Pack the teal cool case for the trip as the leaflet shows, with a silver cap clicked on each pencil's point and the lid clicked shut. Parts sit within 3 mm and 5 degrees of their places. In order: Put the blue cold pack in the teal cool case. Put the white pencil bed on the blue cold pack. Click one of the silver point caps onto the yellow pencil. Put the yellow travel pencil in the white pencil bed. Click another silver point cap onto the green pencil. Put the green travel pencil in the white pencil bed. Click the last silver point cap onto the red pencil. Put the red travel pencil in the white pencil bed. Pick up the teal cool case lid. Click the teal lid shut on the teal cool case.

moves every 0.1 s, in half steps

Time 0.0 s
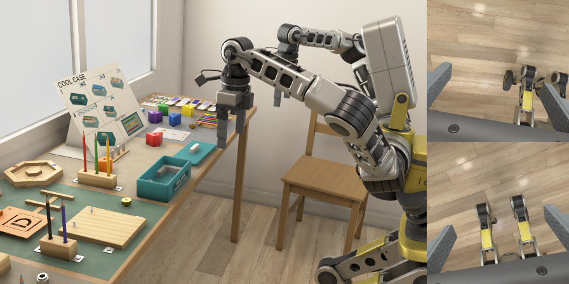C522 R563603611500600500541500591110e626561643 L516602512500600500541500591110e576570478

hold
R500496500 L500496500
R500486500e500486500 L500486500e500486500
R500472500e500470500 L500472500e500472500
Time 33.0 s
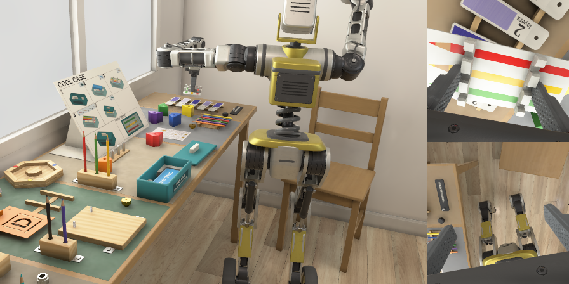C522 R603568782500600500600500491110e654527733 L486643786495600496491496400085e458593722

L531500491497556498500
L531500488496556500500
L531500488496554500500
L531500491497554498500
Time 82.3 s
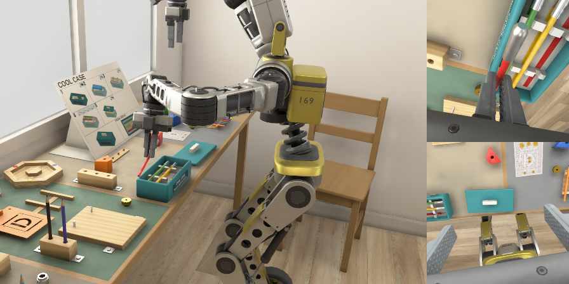C522 R471569653500600500517500598110e524526701 L462641568493595468597499476006e495584519

Re499504502 L602534505452514499500e458496542
L580524504462510498500e458486547
L555516502473508498500e465484542
L529510501488504497500e482490522
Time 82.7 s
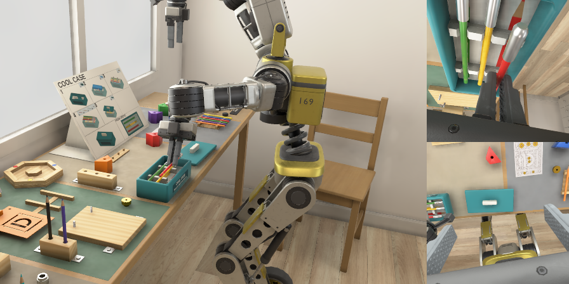C522 R471569653500600500517500598110e524527701 L477646569490583446595492469006e487582528

hold
hold
hold
L500520500e496500507
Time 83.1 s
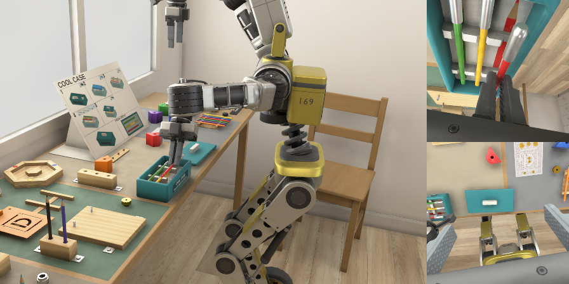C522 R471569653500600500517500598110e524527701 L478647569490583446595491470006e487582529

L500538500e492498509
L500538500e492504514
L499528502
L500516500
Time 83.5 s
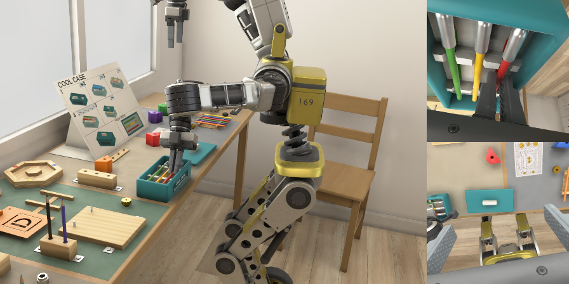C522 R471569653500600500517500598110e524527701 L478654569490583446595491470006e485583531

hold
hold
hold
L499500502500500500510
L497500501500500500506
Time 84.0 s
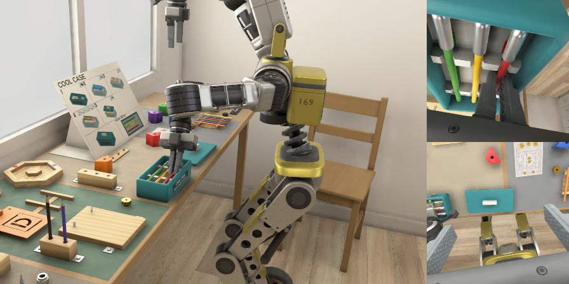C522 R471569653500600500517500598110e524527700 L478655569490583446595491470008e485583531

hold
L500500500
hold
hold
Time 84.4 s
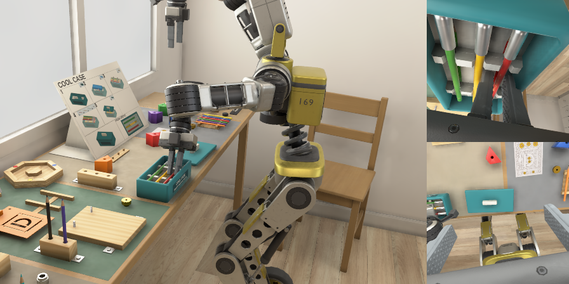C522 R471569653500600500517500598110e524527700 L477655569490583446595491470012e485583531

L500476500
L500452500
L497434501e508450498
L493424503501500503500e511428502
